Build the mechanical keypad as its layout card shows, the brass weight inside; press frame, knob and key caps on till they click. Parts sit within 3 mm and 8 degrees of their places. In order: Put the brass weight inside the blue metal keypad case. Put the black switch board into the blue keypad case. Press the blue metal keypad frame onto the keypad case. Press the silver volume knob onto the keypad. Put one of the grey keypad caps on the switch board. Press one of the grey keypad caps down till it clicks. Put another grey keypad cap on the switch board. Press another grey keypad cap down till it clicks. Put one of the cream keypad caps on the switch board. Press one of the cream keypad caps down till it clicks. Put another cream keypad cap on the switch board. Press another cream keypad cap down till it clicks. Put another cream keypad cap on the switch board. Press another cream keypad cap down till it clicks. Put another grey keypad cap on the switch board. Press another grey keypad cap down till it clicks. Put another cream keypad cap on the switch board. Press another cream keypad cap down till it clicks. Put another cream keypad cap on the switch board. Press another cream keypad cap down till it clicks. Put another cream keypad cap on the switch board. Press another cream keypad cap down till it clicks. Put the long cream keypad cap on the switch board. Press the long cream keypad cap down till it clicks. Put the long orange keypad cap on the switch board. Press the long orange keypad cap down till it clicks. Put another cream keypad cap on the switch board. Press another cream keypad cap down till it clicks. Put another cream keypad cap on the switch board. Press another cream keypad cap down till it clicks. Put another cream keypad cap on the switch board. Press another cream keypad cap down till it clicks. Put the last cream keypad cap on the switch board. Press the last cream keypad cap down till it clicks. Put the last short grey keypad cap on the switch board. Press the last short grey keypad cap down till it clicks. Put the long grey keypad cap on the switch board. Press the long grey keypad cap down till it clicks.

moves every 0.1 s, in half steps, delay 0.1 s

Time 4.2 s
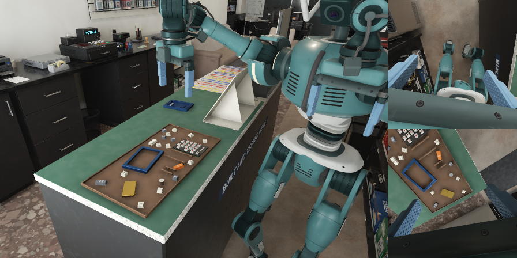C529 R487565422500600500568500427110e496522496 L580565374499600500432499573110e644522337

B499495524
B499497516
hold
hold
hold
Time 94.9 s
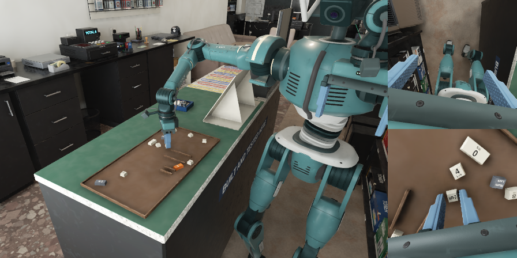C529 R474648478500600499473501596025e504559539 L583565373499600500428499569110e650522340

R500506500
R500504500
R500502500500500500484
hold
hold
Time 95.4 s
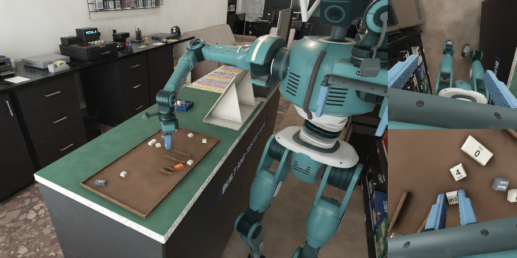C529 R474648478500600499474501596018e503559539 L583565373499600500428499569110e650522340

hold
R500500500
R499488502
R499472508
R501462540500498500500
R505462580500496500500
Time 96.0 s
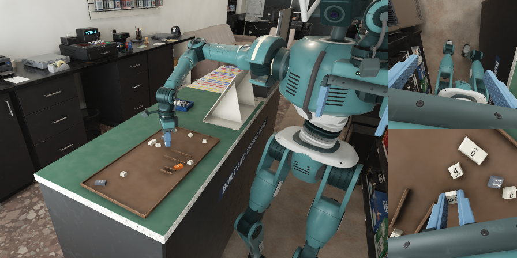C529 R474645479500600499473501596017e504559540 L583565373499600500428499569110e650522340

R504470615500492500500e575464567
R504480634500488500500
R504488640500486500500
R507490644501482498500
R506492641501478498500
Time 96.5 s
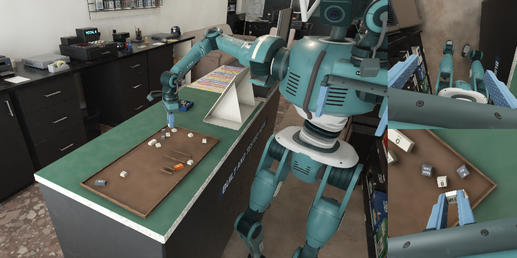C529 R475639511500600499464501593017e523549555 L583565373499600500428499569110e650522340

R505494643500474500500e563480525
R503494642500468500500e558488521
R503494642500464500500e549500518
R504494640502462501500e542504514
R506496641502458501500e530510510
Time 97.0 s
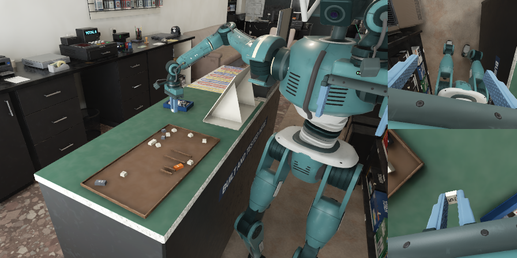C529 R476637549500600499441501581017e539544561 L583565373499600500428499569110e650522340

R506498641500454500500e518522508
R504498640500450500500e506530506
R503500630502450501500e497534503
R503504613502454501500
R501508578502466501500
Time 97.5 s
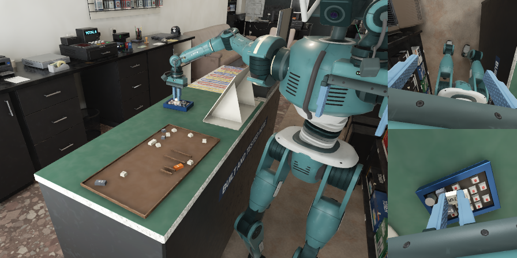C529 R477636584500600500413500550017e543551563 L583565374499600500428499569110e650522340

R501510547503480499500
R500506519503490499500
R500502506
hold
hold
R496506494
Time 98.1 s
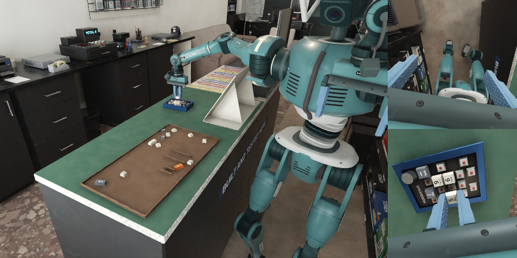C529 R477638593500600501408500538017e540555563 L583565373499600500428499569110e650522340

R493514489
R494520492
R497520497
R500514500
R500506500499500502510
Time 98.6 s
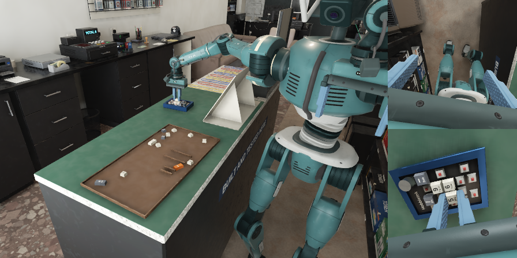C529 R476642592500600501408500538017e538556562 L583565373499600500428499569110e650522340

R500502500499500502505
hold
hold
R500500500
R500490500
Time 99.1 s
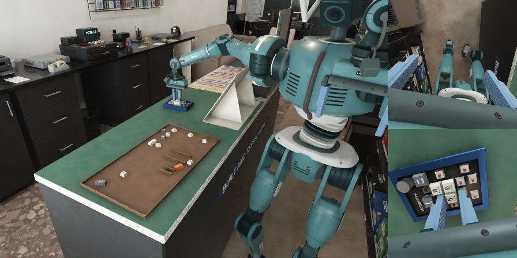C529 R476642592499600501408499538022e539557562 L583565373499600500428499569110e650522340

R500480500
R502482501
hold
R500498500
R498500499498500499485
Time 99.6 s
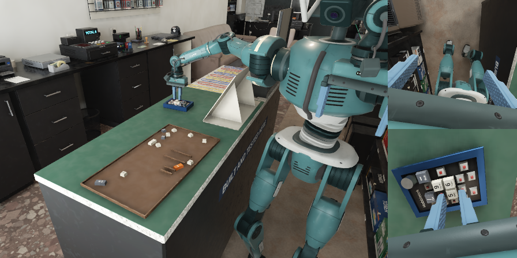C529 R476639592499600501408499538022e540555563 L583565373499600500428499569110e650522340

hold
R501500498500500500500
hold
R500500500
R500508500
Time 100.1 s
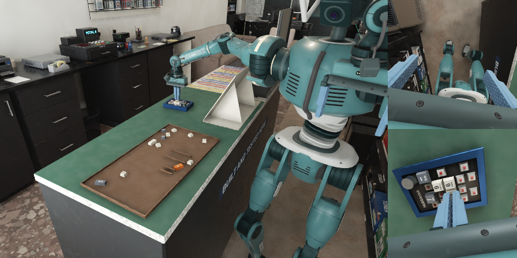C529 R476639592499600500408499538004e540555563 L583565373499600500428499569110e650522340

R500516500
R500518500
R499520502
hold
R499520502
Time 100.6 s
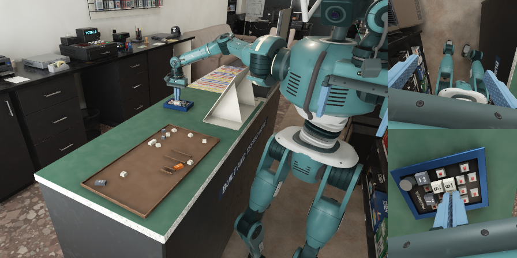C529 R476641592499600500408499538004e539556562 L584565373499600500428499569110e650522340

hold
hold
R499504502
R499490496
R497478465500498500500
R494470429500494500520e520468504
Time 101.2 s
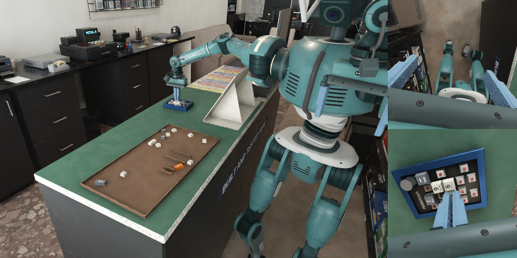C529 R476640591500600500408500538004e539555562 L583565374500600500428500569110e650522340

R489478393500490500500e516472503
R487494374500490500500e504474499
R485502362500490500500e491478495
R487504361500488500500e479490493
R488504359500488500500e470496490
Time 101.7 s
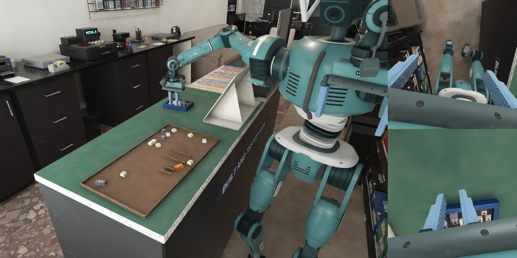C529 R473636561499600500405499530024e541548563 L583565373499600500428500569110e650522340

R487506361498488499500e458500486
R486508363498488499500e447504481
R485508362500490500500e440512476
R487510361500490500500e435522472
R486510363498488499500
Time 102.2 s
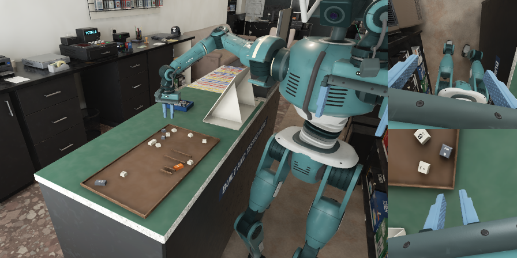C529 R470638524499600500402499520024e530548558 L583565373499600500428499569110e650522340

R487514374498490499500
R490518391500492500500
R493520426500494500500
R496520461
R499514485
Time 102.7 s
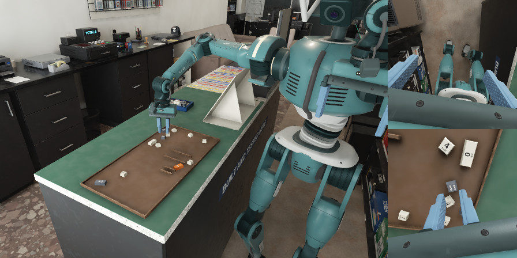C529 R468642497500600500401500513024e513554548 L583565373499600500428499569110e650522340

hold
hold
hold
R499508502499498502500
R497518501499496502500
R498524499500496500500
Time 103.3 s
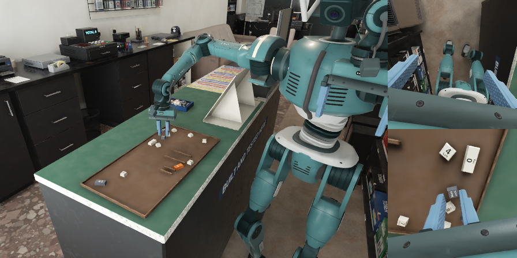C529 R468644496499600500401499512024e512555547 L583565373499600500428499569110e650522340

R498522499
R500514500
R499508502
hold
R500502500500500500484
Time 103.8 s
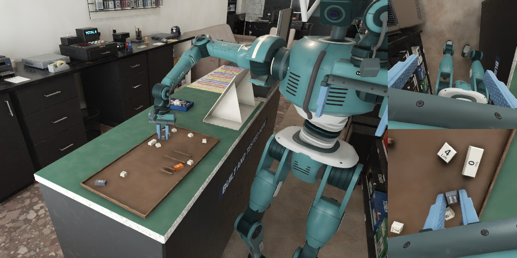C529 R467648496500600499401500510024e510556546 L583565373499600500428499569110e650522340

hold
hold
hold
R500498500
R500486500
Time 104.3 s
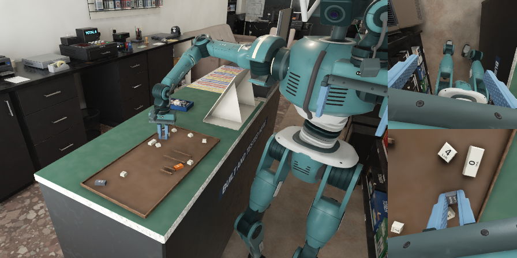C529 R467648496500600499401500510017e510556546 L583565373499600500428499569110e650522340

R500470506
R508462540500504500500
R518462580500508500500e564478549
R526470614500510500500
R529480630500510500500
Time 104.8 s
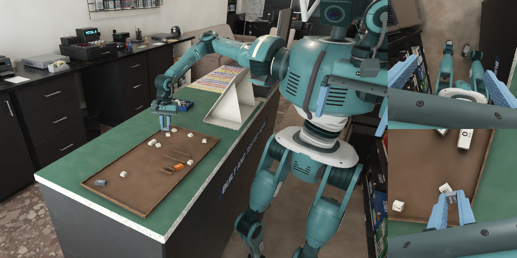C529 R469640507499600499401499514017e517553551 L583565373499600500428499569110e650522340

R530488638501510498500
R529490640501512498500e582480533
R529492640500512500500
R530492638500512500500
R530494638500512500500
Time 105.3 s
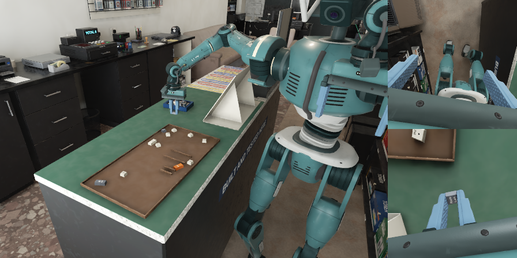C529 R477637543499600499403499524017e539546562 L583565373499600500428499569110e650522340

R530494638500512500500e547502511
R527496640500512500500e537516510
R528498638502512501500e529520508
R527500627502510501500e513524506
R526502612503508499500
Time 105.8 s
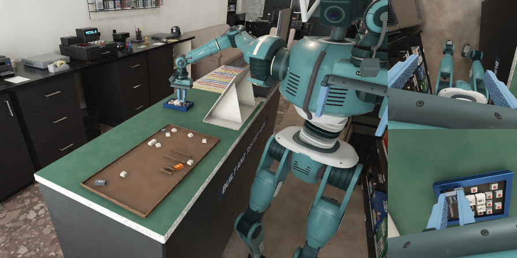C529 R484636580499600500406499534017e550548564 L583565373499600500428499569110e650522340

R517506577501506498500
R508510545500504500500
R502508520
hold
hold
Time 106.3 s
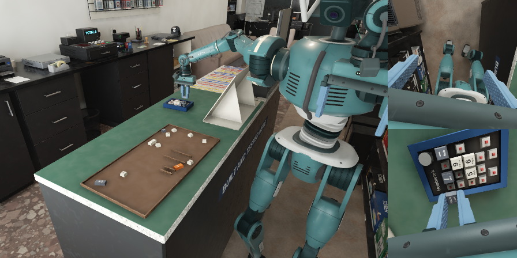C529 R487638595499600500408500538017e550552565 L583565373499600500428499569110e650522340

hold
R499506491
R496514486
R496520488
R497522495
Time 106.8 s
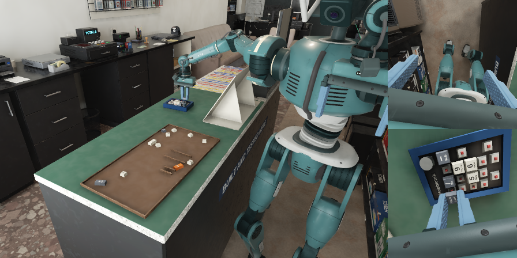C529 R487640593500600500408500538017e549552565 L583565373499600500428499569110e650522340

R498516499
R500506500500500500510
R500502500502500501505
hold
hold
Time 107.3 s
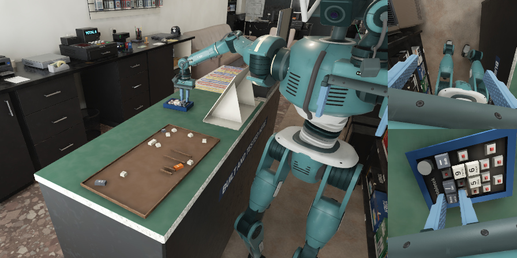C529 R487642592499600501408499538022e549554565 L583565373499600500428499569110e650522340

R500500500
R500488500
R500478500
R502482501
hold
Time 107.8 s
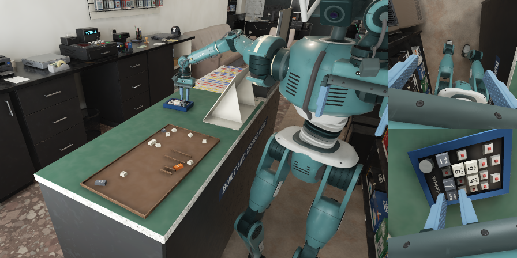C529 R487640592499600501408499538022e549552565 L583565373499600500428499569110e650522340

hold
R498500499498500499485
hold
R500500500500500500500
hold
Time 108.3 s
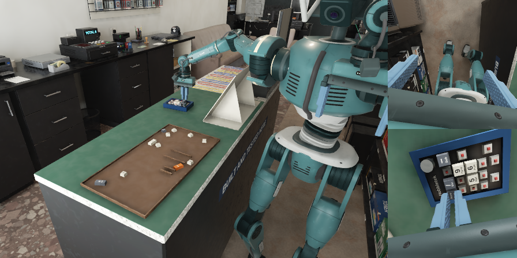C529 R487639592499600500408500538005e549552565 L583565373499600500428499569110e650522340

hold
R500508500
R500514500
R498518499
R498520499
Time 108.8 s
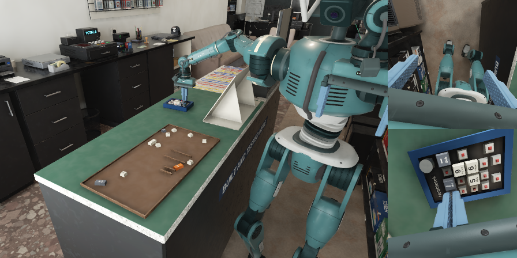C529 R487641592499600500408499538004e549553565 L583565373499600500428499569110e650522340

R500520500
hold
hold
R500504500
R498490493501502498500
R492476461500522500500e510480501
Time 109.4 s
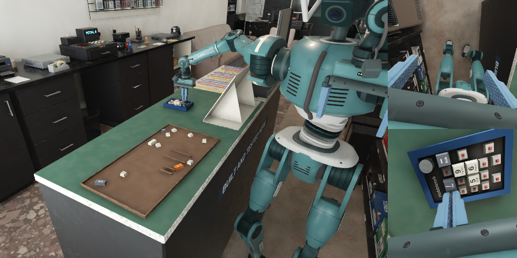C529 R487641592499600501408499538004e549553565 L583565373499600500428499569110e650522340

R483470423500544500520
R476480389500562500500
R471494370500574500500
R470502362500580500500e468466487
R471502360500582500500e456480486
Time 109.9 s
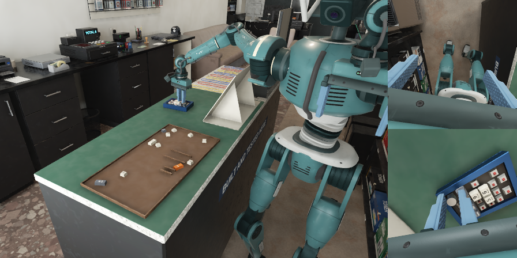C529 R482636571499600501431499572024e548544563 L583565373499600500428499569110e650522340

R469502359499582502500e449488483
R469504359499582502500e439496480
R471506360498582499500e435510479
R471506360498582499500e430520475
R471506360499582502500e426528469
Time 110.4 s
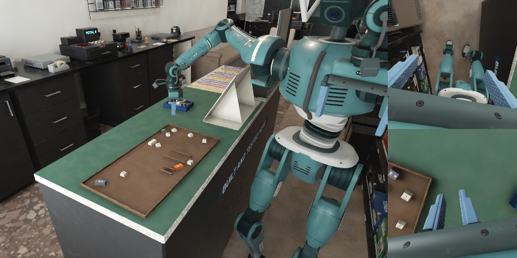C529 R475637534500600500496500600024e533541559 L583565373499600500428499569110e650522340

R469508359499582502500e423536464
R469510359499582502500e420550457
R470512362500580500500
R473512371498574499500
R478516387497566501500
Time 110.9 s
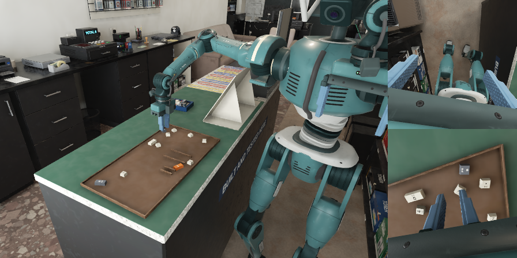C529 R466639494500600500568500573024e509555545 L583565373499600500428499569110e650522340

R483518423499546502500
R491520457500526500500
R495514484500512500500
hold
R500500500
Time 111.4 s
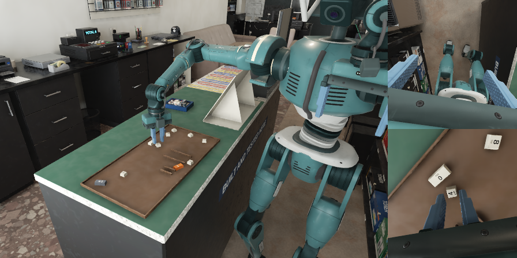C529 R464643479500600500587500550024e502560537 L583565373499600500428499569110e650522340

hold
R502502501
R500510500
R499518502
R499522502
R500522500
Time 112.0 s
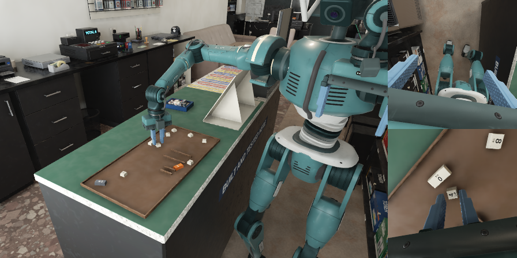C529 R464646479500600500587501550024e502560537 L583565373499600500428499569110e650522340

R500514500
R500506500
R500502500
R500502500500500500484
hold
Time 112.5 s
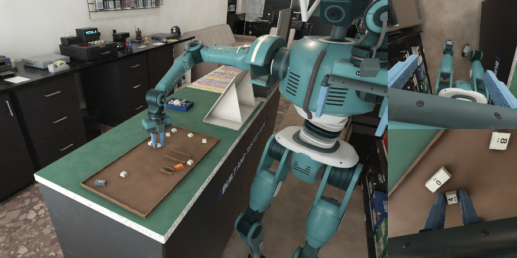C529 R464648479500600500587501550024e502561536 L583565373499600500428499569110e650522340

hold
hold
R500498500
R500486500
R500470506500496500500
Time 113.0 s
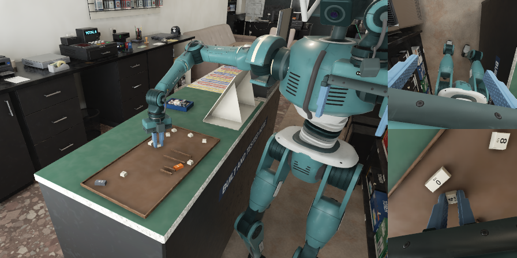C529 R464648479500600500587500550017e502561536 L583565373499600500428499569110e650522340

R506462544500476500500
R513462587500454500500
R517472621500436500500
R518482637501426498500
R520488644501422498500e577454553
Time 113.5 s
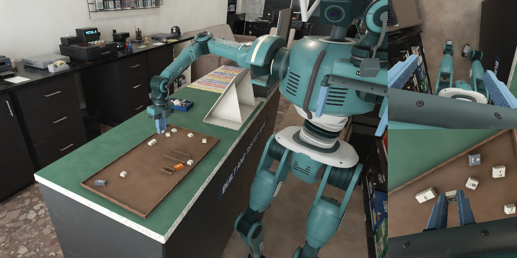C529 R466640499499600500564501577017e511553546 L583565373499600500428499569110e650522340

R519490645501420498500e574460543
R519492645500420500500e570468536
R519492645500420500500e566476530
R520494644500420500500e560484524
R520494644501420498500e550498521
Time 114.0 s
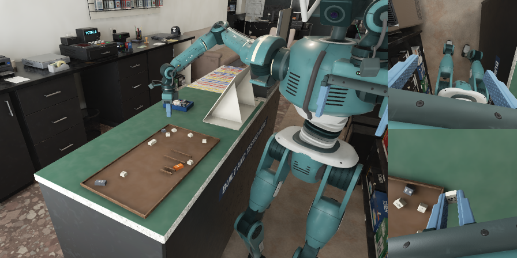C529 R471637537499600499498501600017e530543557 L583565373499600500428499569110e650522340

R519496645501420498500
R519496645500418500500
R519498645500418500500
R519498641500420500500e518536510
R517500632502426501500e510544508
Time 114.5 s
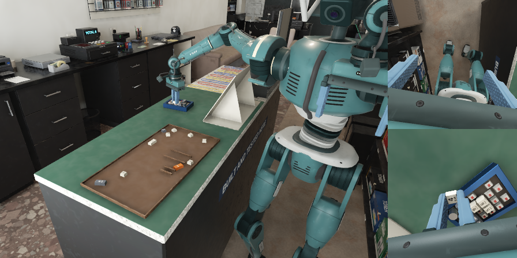C529 R476636579500600500428500569017e541547563 L583565373499600500428499569110e650522340

R516504617502434501500
R513508582502452501500
R505510548500470500500
R501506522
hold
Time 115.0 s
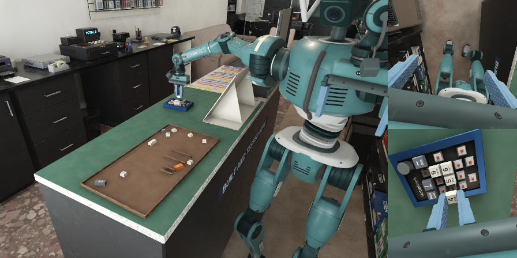C529 R479638598499600500408500539017e540555563 L583565373499600500428499569110e650522340

R498500499502498501500
hold
hold
R498506493
R496514488
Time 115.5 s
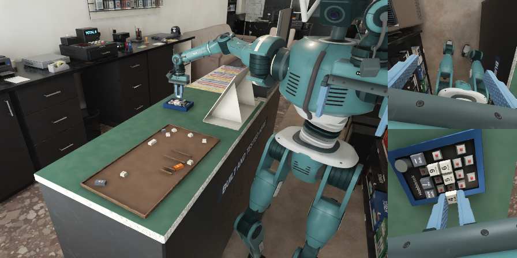C529 R478638598499600501407499538017e540555563 L583565373499600500428499569110e650522340

R496520492
R497522497
R500516500
R500506500500500500510
R502502501501500498505
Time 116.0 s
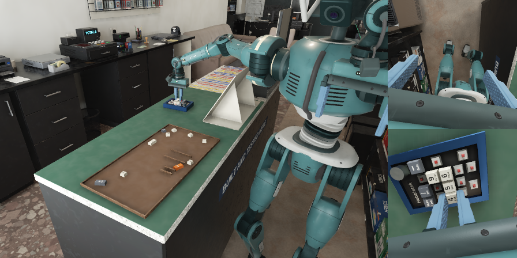C529 R478642596499600500407499538018e538557562 L583565373499600500428499569110e650522340

R500500500
R500490500
R500480500
R500482500
R500490500
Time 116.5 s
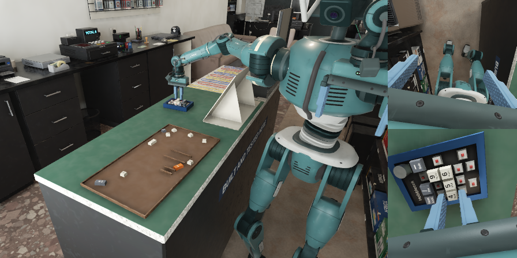C529 R478640596500600501407500538022e539556562 L583565373499600500428499569110e650522340

hold
hold
R500500500500500500485
hold
hold
hold
